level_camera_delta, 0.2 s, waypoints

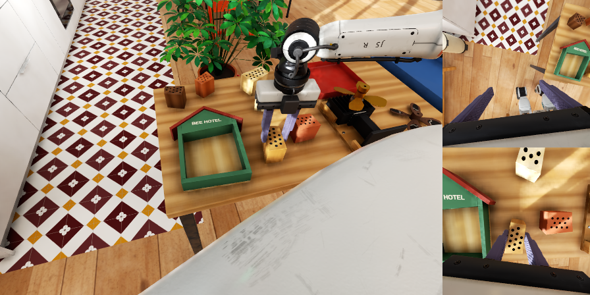R 145 450 391, 1 100 -1, 100 -1 4, 44. L -350 157 160, 0 100 0, 83 0 56, 128. Base. Head -34 52. Camera 1269, 0 79 62, 100 0 0

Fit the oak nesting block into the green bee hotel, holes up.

R500500500500500500490 B500500500
